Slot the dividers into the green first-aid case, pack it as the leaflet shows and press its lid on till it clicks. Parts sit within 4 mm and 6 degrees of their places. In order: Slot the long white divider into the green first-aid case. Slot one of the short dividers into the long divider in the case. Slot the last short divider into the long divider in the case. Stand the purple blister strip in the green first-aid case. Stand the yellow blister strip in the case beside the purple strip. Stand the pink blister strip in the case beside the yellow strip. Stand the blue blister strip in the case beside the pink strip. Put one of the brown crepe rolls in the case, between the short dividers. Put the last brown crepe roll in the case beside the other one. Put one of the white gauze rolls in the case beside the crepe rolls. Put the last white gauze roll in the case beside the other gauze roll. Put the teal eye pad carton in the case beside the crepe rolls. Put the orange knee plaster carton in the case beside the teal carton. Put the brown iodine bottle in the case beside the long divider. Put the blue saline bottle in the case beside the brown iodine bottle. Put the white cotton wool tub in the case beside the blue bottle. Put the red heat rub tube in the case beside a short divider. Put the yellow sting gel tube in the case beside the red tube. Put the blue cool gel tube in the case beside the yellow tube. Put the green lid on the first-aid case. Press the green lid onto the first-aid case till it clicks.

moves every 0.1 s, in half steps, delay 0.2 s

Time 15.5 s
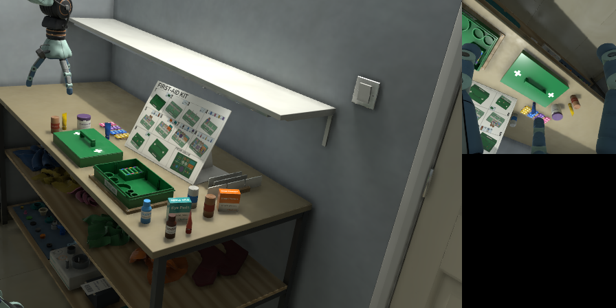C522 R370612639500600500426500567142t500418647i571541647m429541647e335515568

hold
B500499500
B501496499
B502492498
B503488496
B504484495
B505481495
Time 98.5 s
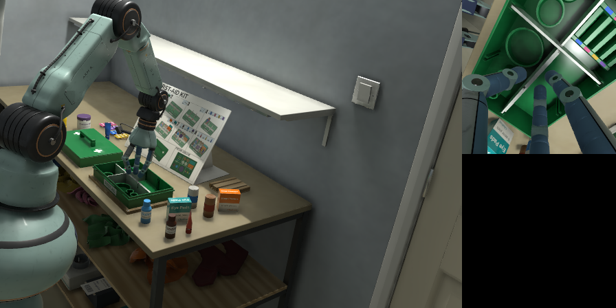C522 R444672621485598486568521570024t500474646i511512655m485510655e430545578

R500500500500500500500
hold
R500502500500502500500
R498514500500508500500
R498524500500514500500
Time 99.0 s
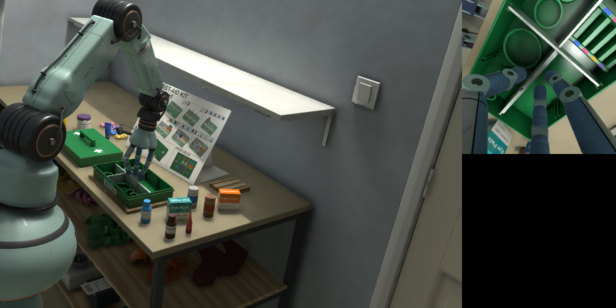C522 R443672621485598486568521570024t500474646i511512655m485510655e430546578

R500530500500512500500
R500530498
R498526498
R496518498
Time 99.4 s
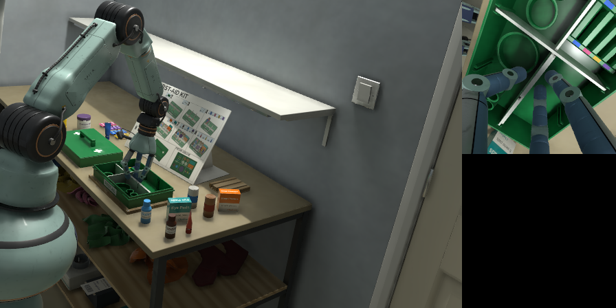C522 R443678621484598487573521565024t500474646i511512655m485510655e431548580

R492510495
R491504493
R491502491
R491500491
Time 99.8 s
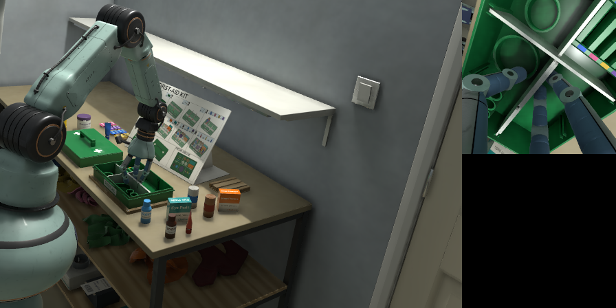C522 R442681620484598487573521565025t500474646i511512655m485511655e432550582

R493498493
R494496496
R496492496
R496490496
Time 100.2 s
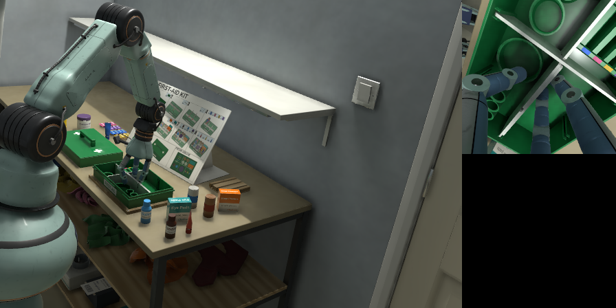C522 R441681619484598487574520565028t500474646i511516655m485514655e431549581

R496490496
R496492498
R496494498
hold
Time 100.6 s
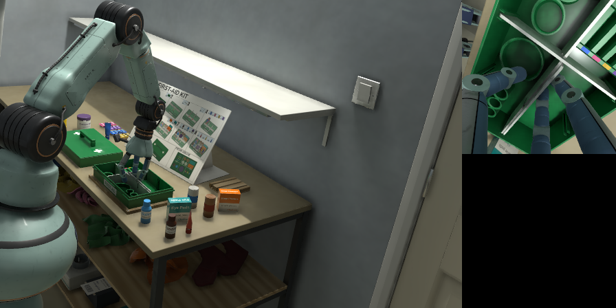C522 R441679619484598487574520565029t500474646i511516655m485515655e431548580

hold
hold
R496496496t500503498
R498492496
R498490496
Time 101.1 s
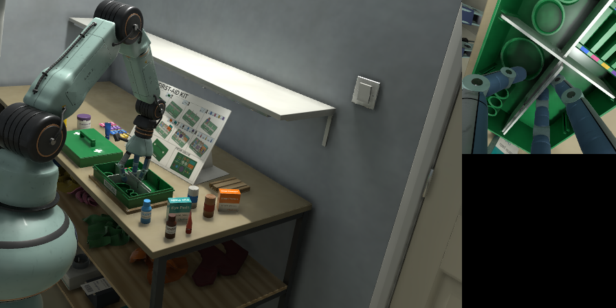C522 R441678619484598487574520565029t500474646i511516655m485515655e431548580

R496490498
R496492498
R498494498t500499501
hold
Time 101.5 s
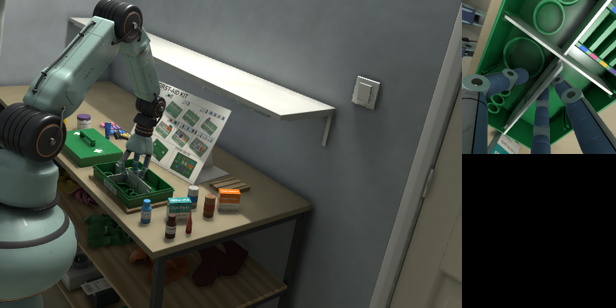C522 R441676619484598487574520565027t500477644i511516655m485515655e430546579

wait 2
Rt500503503
Rt500504502
Rt500504502
Rt500507500
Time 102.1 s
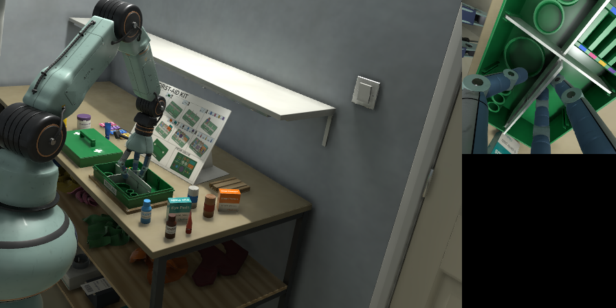C522 R441676619484598487574520565027t500477647i511516655m485515655e430546579

Rt500508499
Rt500509498
Rt500510497
hold
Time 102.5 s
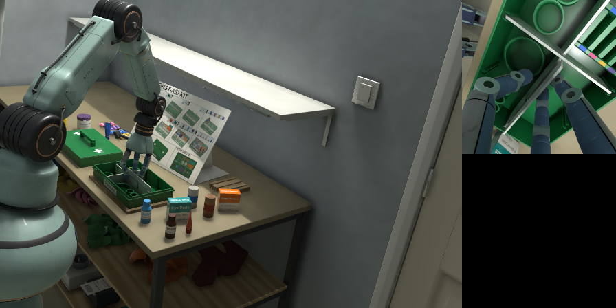C522 R441676619484598487574520565021t500485647i511516655m485515655e430546579

hold
hold
hold
hold
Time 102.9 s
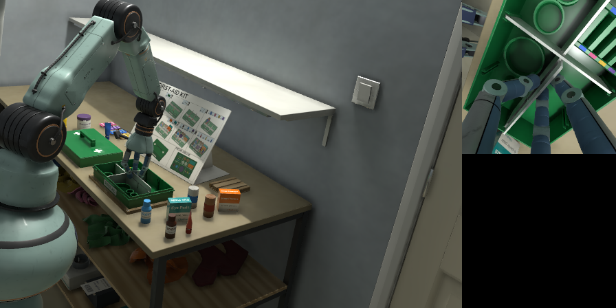C522 R441676619484598487574520565015t500494645i511516655m485515655e430546579

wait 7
Rt500507497
hold
hold
Rt500506497
Rt500507496
Rt500508496
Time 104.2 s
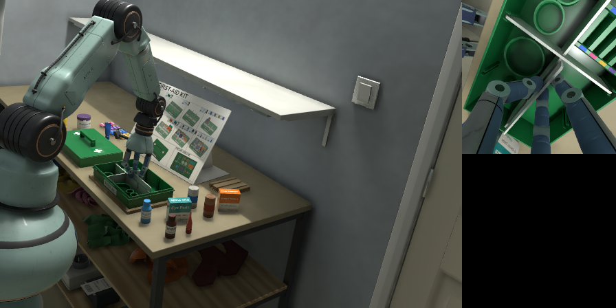C522 R441676619484598487574520565013t500498643i511516655m485515655e430546579

hold
hold
hold
R500498500
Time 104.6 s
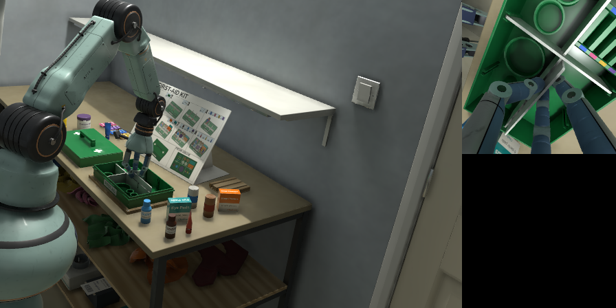C522 R441676619484598487574520565012t500500643i511517655m485516656e430546579

R504496500500500498500
R508494503502500496500
R508492503507500493500
R506488502511500489500t500500499
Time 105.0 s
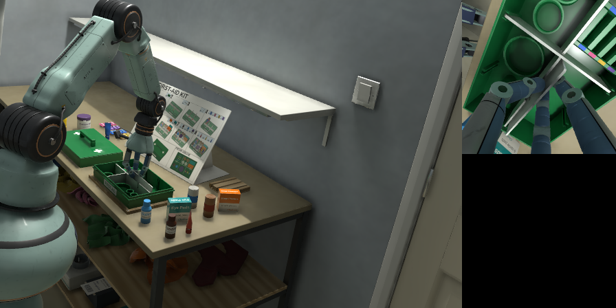C522 R442676619485598488574519565012t500501642i511517655m485515655e430546578

R504484500513500487500t500497500
R502478498513500485500t500494501
R500474496513500483500t500494501
R498472496513500483500t500495501
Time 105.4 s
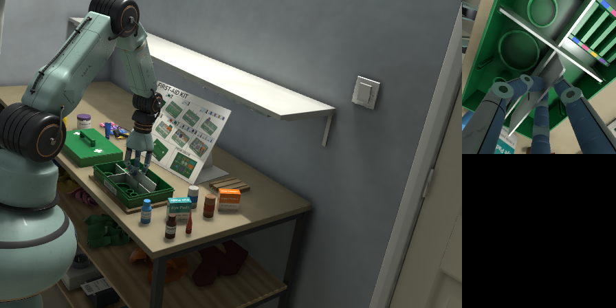C522 R443673620494600496575508566011t500497643i511514655m485513655e427540574

R498474496513498487500t500502498
R500482498509498493500t500507497
hold
Rt500505499
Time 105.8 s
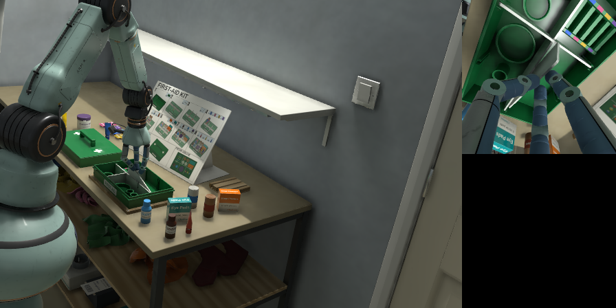C522 R443667619505600505575493566011t500494643i511512655m485511655e423534568

hold
R500498500500502500500
R502488496507504507500
R504478494515504513500
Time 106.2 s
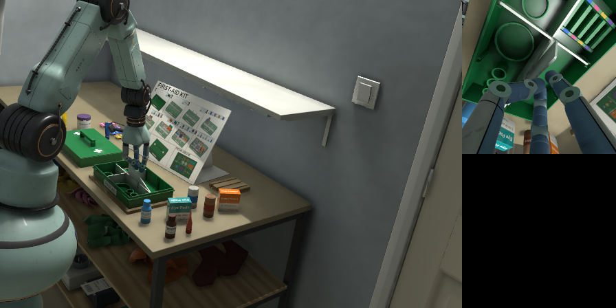C522 R444667619505600506574492566007t500500642i511512655m485511655e423534568

R505480490523506518500
R505490486526510522500t500501499
R507496489521508518500t500501498
Rt500502498
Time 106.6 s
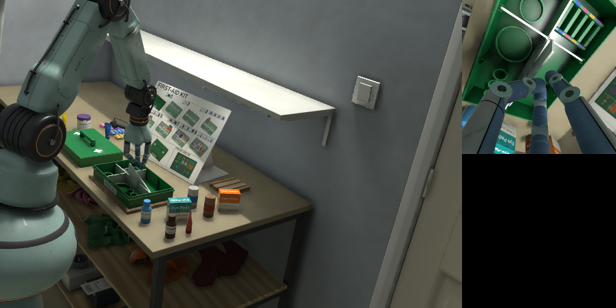C522 R444663618497599516577492563008t500501642i511512655m485511655e425531563

R500500502504500502500
R500500502
Rt500501498
Rt500499500
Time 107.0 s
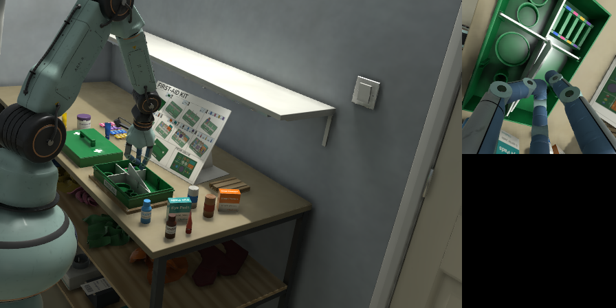C522 R444663618489596526580492559009t500503640i511512655m485511655e427530560

Rt500494503i504502501m496502501
Rt500475511i520510502m481510502
Rt500451514i537518500m465519499
Rt500432506i552525492m456523494
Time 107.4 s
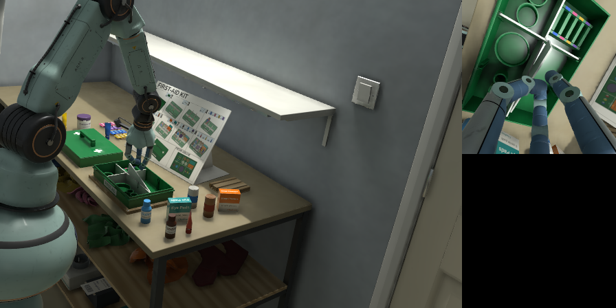C522 R444663618489596526580493559010t500499641i513513655m483512656e427530560

Rt500444498i539519492m461521490
Rt500466494
Rt500484495i513507494m487508494
hold
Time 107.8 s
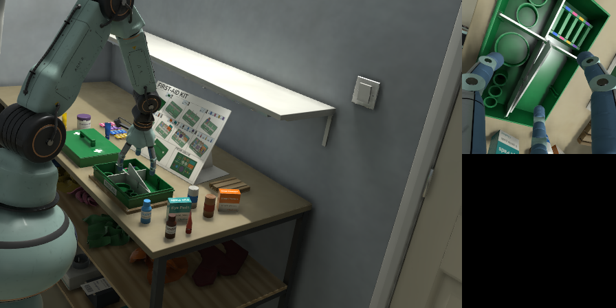C522 R444663618489596526580493559128t500428650i562536651m438536651e427530560

Rt500498499i504502498m499501499
Rt500514500i492495499m510494500
Ri490494500m510494500
Rt500511499i491495499m509494499
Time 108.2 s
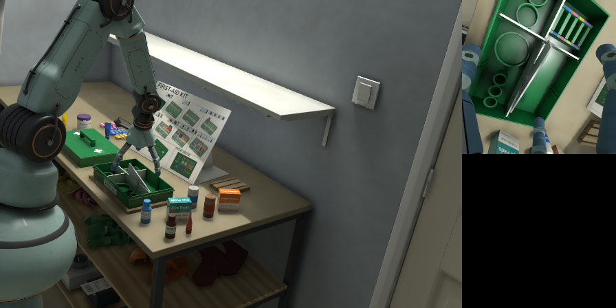C522 R444663618489596526580493559142t500418647i570541647m430541647e427530560

Rt500506499i491495499m508495499
Ri491494500m509494500
Rt500504500i490494500m510494500
Rt500505500i489494500m511494500
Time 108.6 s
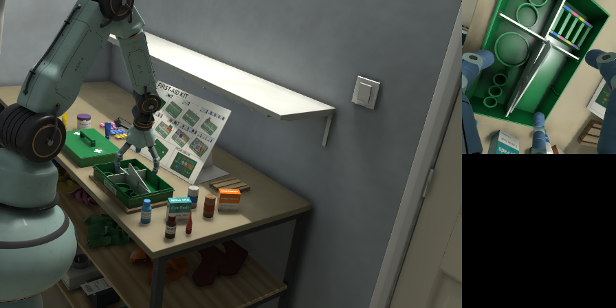C522 R444663618489596526580493559114t500435647i556533646m444532646e427530560

Rt500507500i490494500m510494500
Rt500508500i490494500m511494500
Rt500509500i490494500m510494500
Rt500509500i490494500m510494500
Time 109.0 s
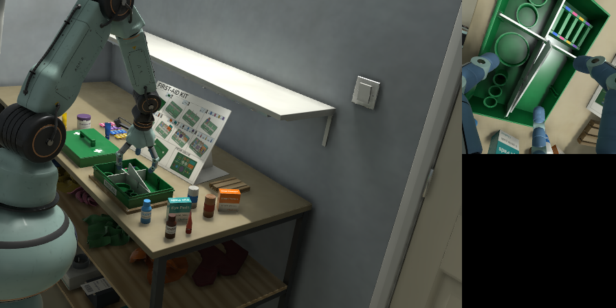C522 R444663618489596526580493559090t500442647i544525647m456525647e427530560

Rt500508500i490494500m510494500
Rt500511500i490494500m511494500
Rt500512500i489494500m511494500
Rt500512500i489494500m511494500
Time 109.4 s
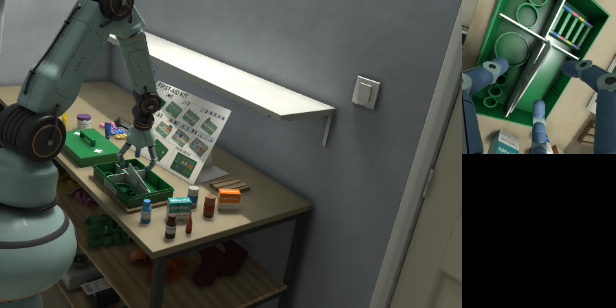C522 R444663618489596526580493559068t500451647i534519647m467519647e427530560

Rt500512500i491495500m505497500
Rt500513500i495497500m505497500
Rt500513500i497498500
Rt500502499i495497498m506497498
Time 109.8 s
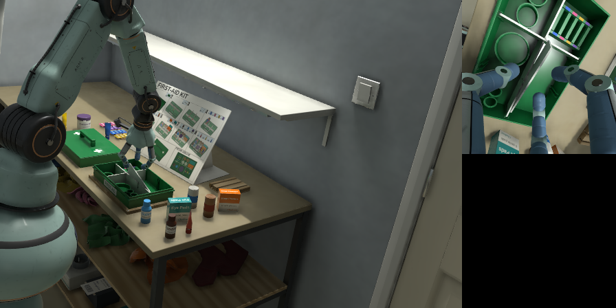C522 R444663618489596526580493559040t500466647i522513647m479512647e427530560

Rt500506497i489494495m511494495
Rt500504499i496498499m504498499
Rt500509498i494496497m506496497
Rt500511496i490494495m510494495
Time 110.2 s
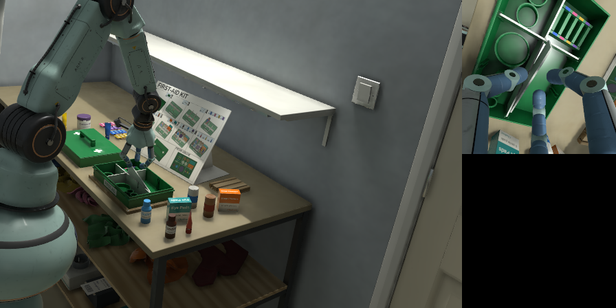C522 R444663618489596526580493559020t500477645i513508644m487508644e427530560

Rt500498501i506503502m494503502
Ri509505504m491505504
hold
hold
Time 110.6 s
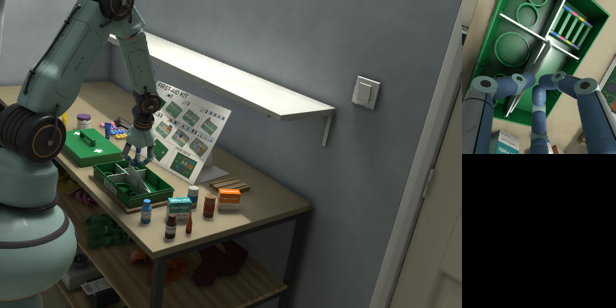C522 R444663618489596526580493559006t500486643i508505642m492505642e427530560

hold
R500502500t500500501
hold
R500504502
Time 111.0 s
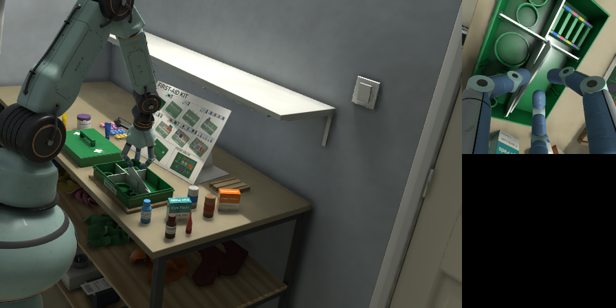C522 R444663618489596526580492559026t500479646i518510646m482510646e427530560

R500504502
R500504502
R498504502
R498506502
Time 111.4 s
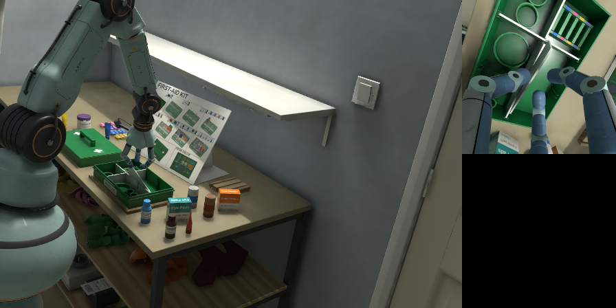C522 R444664618489596526580492559026t500479647i518510646m482510646e428531561

R498508502
R500508502
R500506502
R500506502
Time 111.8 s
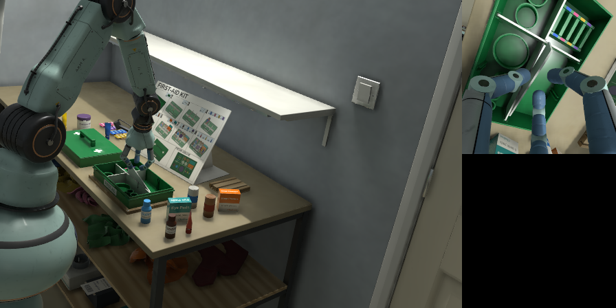C522 R444665618489596526580493559026t500479647i518510646m482510646e428532561

R498508502
R498508502
R498508502
R500508502
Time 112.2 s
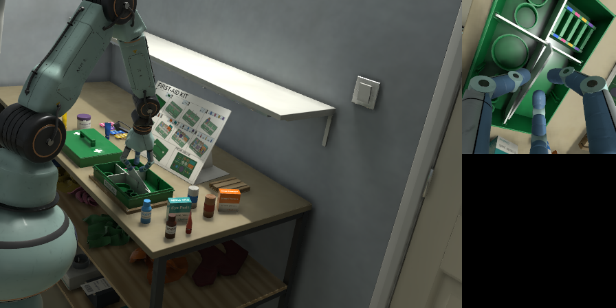C522 R444667619489596526580493559026t500479647i518510646m482510646e428533563

R500508502
R498508502
R498508502
R498508502
